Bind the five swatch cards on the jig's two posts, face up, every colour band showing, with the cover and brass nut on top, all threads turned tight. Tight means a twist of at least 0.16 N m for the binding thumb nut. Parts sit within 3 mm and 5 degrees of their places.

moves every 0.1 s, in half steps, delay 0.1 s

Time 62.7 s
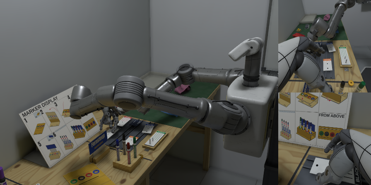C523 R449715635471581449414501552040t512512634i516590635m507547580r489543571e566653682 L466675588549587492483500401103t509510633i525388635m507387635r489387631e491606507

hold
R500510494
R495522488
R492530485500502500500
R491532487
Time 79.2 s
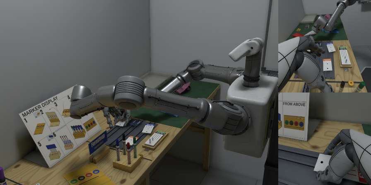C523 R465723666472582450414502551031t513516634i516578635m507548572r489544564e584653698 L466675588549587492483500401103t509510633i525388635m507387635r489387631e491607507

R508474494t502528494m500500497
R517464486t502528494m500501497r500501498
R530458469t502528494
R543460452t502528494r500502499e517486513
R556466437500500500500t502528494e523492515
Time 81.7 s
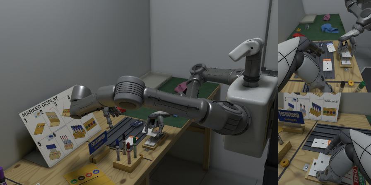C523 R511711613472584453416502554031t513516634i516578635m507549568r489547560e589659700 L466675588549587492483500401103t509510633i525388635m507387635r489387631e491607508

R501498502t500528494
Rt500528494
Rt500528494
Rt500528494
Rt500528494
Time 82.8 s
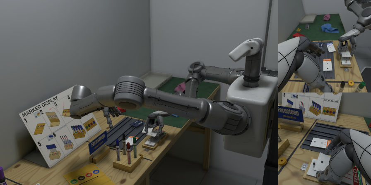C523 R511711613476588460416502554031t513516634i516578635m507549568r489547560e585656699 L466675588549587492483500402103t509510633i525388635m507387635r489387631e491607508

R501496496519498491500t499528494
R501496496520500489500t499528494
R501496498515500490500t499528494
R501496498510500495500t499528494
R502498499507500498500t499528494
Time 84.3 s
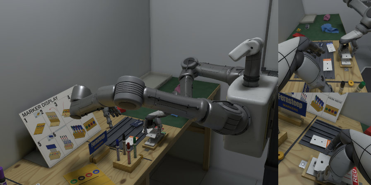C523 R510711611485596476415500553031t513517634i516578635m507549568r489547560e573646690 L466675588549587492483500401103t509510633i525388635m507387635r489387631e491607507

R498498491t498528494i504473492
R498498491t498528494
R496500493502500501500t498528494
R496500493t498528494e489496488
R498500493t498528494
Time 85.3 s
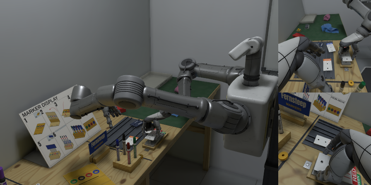C523 R508713608486596477415500553031t513517634i517579636m507549568r489547560e570647687 L466675588549587492483500401103t509510633i525388635m507387635r489387631e491606508

R502502501t499528494
R504502501t499528494
R504502501t499528494
R502502501t499528494
R502504501t499528494
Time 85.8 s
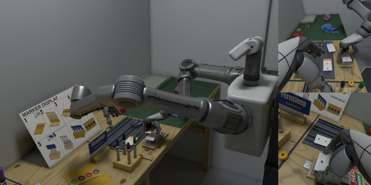C523 R508714608486596477415500553031t513517634i517578636m507549568r489547560e570648687 L466675588549587492483500401103t509510633i525388635m507387635r489387631e491606508

R502504501t499528494
R502504499t499528494
R504506499t499528494
R504506501t499528494
R502504501t499528494
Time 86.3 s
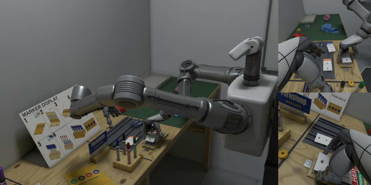C523 R508716608486596477415500553031t513517634i517579636m507549568r489547560e570649687 L466675588549587492483500401103t509510633i525388635m507387635r489387631e491606508

R502502501t499528494
R502502501t499528494
Rt499528494
Rt499528494
Rt499528494
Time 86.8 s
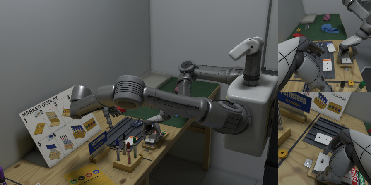C523 R508716608486596477415500553031t513517634i517578636m507549568r489547560e570650687 L466675588549587492483500401103t509510633i525388635m507387635r489387631e491606508

Rt499528494
Rt499528494
R502500501t499528494
R502504501t499528494
R502508501t500528494
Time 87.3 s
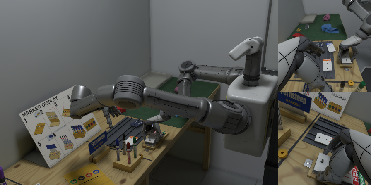C523 R508717608486596477415500553031t513517634i517578636m507549568r489547560e570650687 L466675588549587492483500401103t509510633i525388635m507387635r489387631e491606508

R504508501t500528494
R504508501t500528494
R502508499t500528494
R502506499t499514498i501486497
Rt500499500i500499500
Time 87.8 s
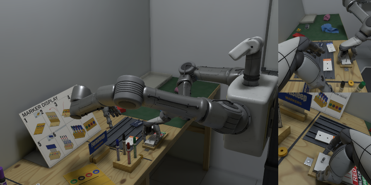C523 R508719608486596477415500553031t513517634i517579636m507549568r489547560e570652686 L466675588549587492483500401103t509510633i525388635m507387635r489387631e491606508

Ri500501500
hold
Rt500500499i500501500
Rt500499500
Rt499496500i500505500m500500501
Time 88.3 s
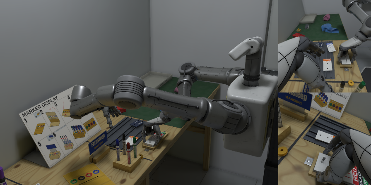C523 R508720608486596477415500553034t513514633i517581636m507549568r489547560e570653686 L466675588549587492483500401103t509510633i525388635m507387635r489387631e491606508

Rt499494500i500510499m500499506r500498505
Rt500497500i500508499m500498508r500497507
Rt500501500i499504500m500498508r500498508
Rm500500506r500499506
Rm500501504r500500504
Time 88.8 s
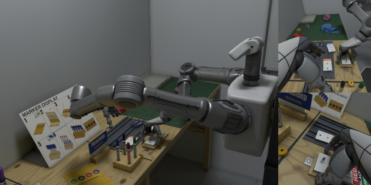C523 R508720608486596477415500553041t512511633i516590635m507546576r489544568e570653686 L466675588549587492483500401103t509510633i525388635m507387635r489387631e491606508

Ri500499500m500501503
hold
hold
R502490501t499496500i500505500
R503480503t499492500i500508500
R502468509t499492500i500509500
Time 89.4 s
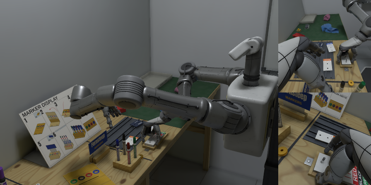C523 R508719608486596477415500553041t512512634i516590635m507547580r489544571e570652686 L466675588549587492483500401103t509510633i525388635m507387635r489387631e491606508

R501460517498498501500e514470517
R500462537493496504500e540472541
R499470562488494507500e566486559
R496486586483492508500e592498572
R493498602481490509500e606504572
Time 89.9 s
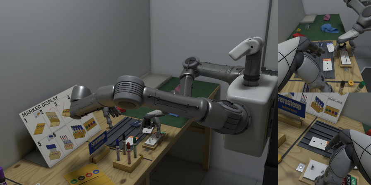C523 R507710618484594471413501550053t511504634i516599635m507547580r489544571e583646698 L466675588549587492483500401103t509510633i525388635m507387635r489387631e491606508

R494506608480488511500
R495510605481488509500
R494518592483490508500
R494516577485494508500
R497514553490496505500
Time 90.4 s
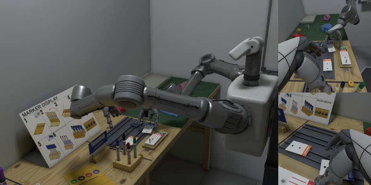C523 R505712642481587455409502542053t511504634i516599635m507547580r489544571e605648710 L467675588549587492483500401103t509510633i525388635m507387635r489387631e491606507

R499510533493496504500
R500504515
hold
hold
hold
hold
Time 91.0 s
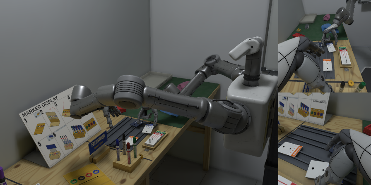C523 R504714650480584449408501539053t511504634i516599635m507547580r489544571e611650712 L466675588549587492483500401103t509510633i525388635m507387635r489387631e491606508

R501498498
hold
R501498498
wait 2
R502510494e490504497
R499522487
R498530485
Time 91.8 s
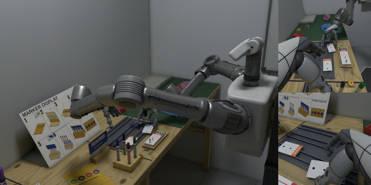C523 R504716649479584450408501539053t511504634i516599635m507547580r489544571e611650711 L467675588549587492483500402103t509510633i525388635m507387635r489387631e491607508

R500530485
R503524490
R501514496500502500500t500501500i500499500
R500504500500504500500t500504500i500497500
R499500502500506500500t500510501i500492501m500500498r500500499
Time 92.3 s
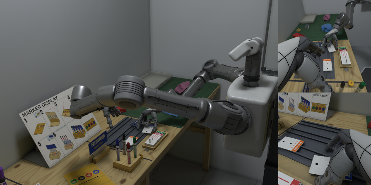C523 R503722646479584450408501540052t511504634i516598635m507547580r489544571e609657710 L466675588549587492483500401103t509510633i525388635m507387635r489387631e491607508

R498498501500506500500t500503500i500498500m500499500r500500501
R498498501500508500500t500502500i500497500m500500501
R497498503500510500500t500500499i500498500
R497500503500510500500t500505500i500496500m500501500r500500499
R497500503500508500500t501514499i501487499m500500497r500500497
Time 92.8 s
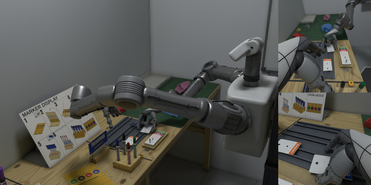C523 R502722647475584451412502547043t512511634i516591636m507547580r489544572e608659710 L466675588549587492483500401103t509510633i525388635m507387635r489387631e491607508

R497498503500508500500t500501500i500500499m500499500r500499500
Rt500499500i500499500m500499501r500500501
Rt499495500i499504500
hold
Rt500499500
hold
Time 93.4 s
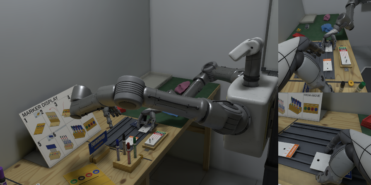C523 R501722648474584452414502550039t512513634i516589635m507547580r489544571e608660709 L466675588549587492483500402103t509510633i525388635m507387635r489387631e491607508

hold
hold
hold
R504498501
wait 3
R497500495
R496502491499502502500
R495502490
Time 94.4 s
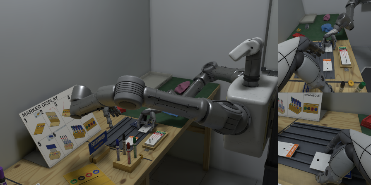C523 R501722648474584452414502550039t512513634i516589635m507547580r489544571e608660709 L467675588549587492483500401103t509510633i525388635m507387635r489387631e491607508

R495502490
R498500493
Ri501500500
R502500499i501500500
Ri500498500
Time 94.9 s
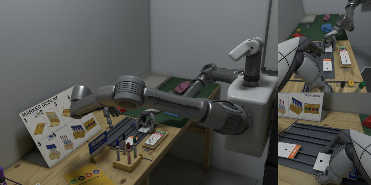C523 R500723646473584452414501551039t512513634i516589635m507547580r489544571e606662708 L466675588549587492483500402103t509510633i525388635m507387635r489387631e491607508

Rt501504500i500494500
Rt501507500i500491500
Rt502510500i500489500
Rt501508500i499495500
Rt499501500i500496500
Rt500510498i501485497m500500497r500500497
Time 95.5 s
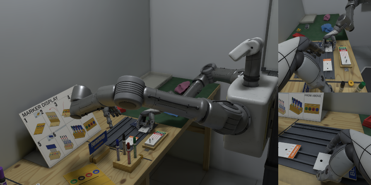C523 R500723646473584452414501551031t513518634i516583636m507547580r489544571e606663708 L466675588549587492483500401103t509510633i525388635m507387635r489387631e491607508

Rt501521496i503475494
Rt501525495i503474494m500500496r500500497
Rt502528494i503473493m500500497r500500497
Rt502528494m500500497r500500497
Rt502528494m500500497r500500497
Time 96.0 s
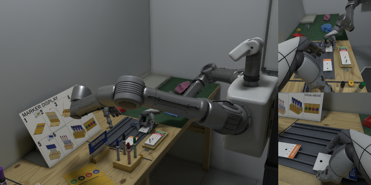C523 R500723646473584452414501551029t513518634i517580635m507547576r489544568e606663708 L466675588549587492483500401103t509510633i525388635m507387635r489387631e491607508

Rt502528493m500500497r500501497
Rt502528493m500500497r500501497
R502492499t502528494m500500497r500501497
R502484499t502528494m500500497r500501497
R504470493t502528494m500501497
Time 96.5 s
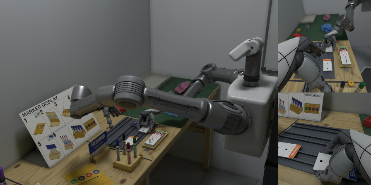C523 R500723646473584452414501551029t513518634i517580635m507547572r489545563e606662708 L466675588549587492483500401103t509510633i525388635m507387635r489387631e491607508

R507460481t502528494r500501498e489466501
R515452463502502499500t502528494m500501498r500501499e480468496
R520452445t502528494m500501499e475478493
R527462427t502528494e470494489
R530472417t502528494e461504483
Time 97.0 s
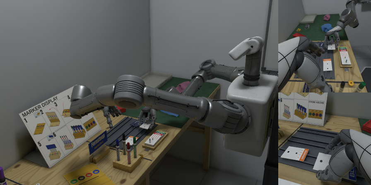C523 R503713639473584453415501552030t513518634i516580635m507548568r489546560e603656708 L466675588549587492483500401103t509510633i525388635m507387635r489387631e491606508

R533486416t502528494e455518475
R532496420500502500500t502528493e452520472
R526504433t501528493e458524473
R519506449t501528494
R513506470t501528494
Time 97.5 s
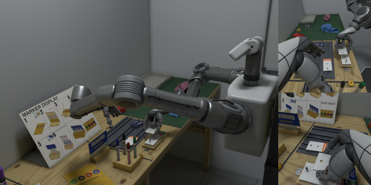C523 R510710618472584454415501553030t513518634i516580635m507548568r489546560e593660702 L466675588549587492483500402103t509510633i525388635m507387635r489387631e491606508

R508506486t501528494
Rt501528494
Rt501528493
Rt501528493
Rt501528493
Rt501528494
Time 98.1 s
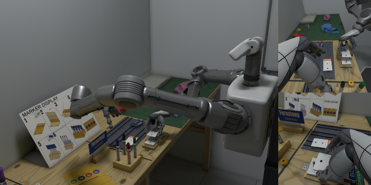C523 R511711614472584454415501553030t513518634i516580635m507548568r489546560e590663701 L466675588549587492483500401103t509510633i525388635m507387635r489387631e491606508

R501498496t501528494
R498500493t501528494
R496500491502500499500t501528494
R496500491t501528493
R498500491t501528493
R498500491t501528493
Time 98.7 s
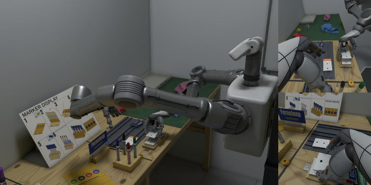C523 R510711612473585455415501553030t513518634i516580635m507548568r489546560e588663699 L466675588549587492483500401103t509510633i525388635m507387635r489387631e491606508

R496498491t501528494
R496498491t501528494
R498500491t501528494
R498502491t501528493
R499502496t501528493
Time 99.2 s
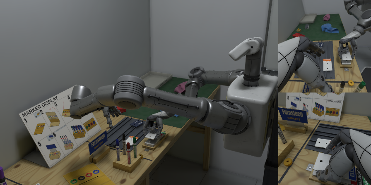C523 R509712609473585455415501553030t513518634i516580635m507548568r489546560e585664697 L466675588549587492483500402103t509510633i525388635m507387635r489387631e491606508

R501504498502498501500t501528493
R502504499t501528494
R502504499500500500500t501528494
Rt500528494
R502502501t500528493
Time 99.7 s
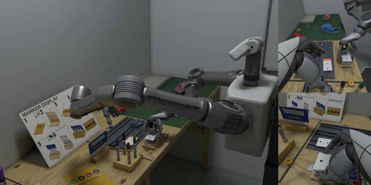C523 R509713609473585455415501552030t513518634i516580635m507548568r489546560e585665696 L466675588549587492483500401103t509510633i525388635m507387635r489387631e491606508

Rt500528493
R504502501t500528493
R504502501t500528493
R502502501t500528494
R502504501t500528494
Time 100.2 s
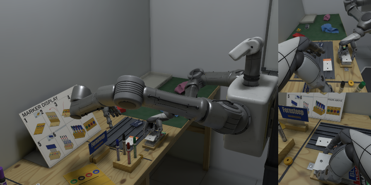C523 R509714609473585455415501552030t513518634i516580635m507548568r489546560e585666696 L466675588549587492483500401103t509510633i525388635m507387635r489387631e491606508

R502506499t500528494
R502506499t500528493
R502506501t500528493e500498500
Rt500528493
R502502501t500528493
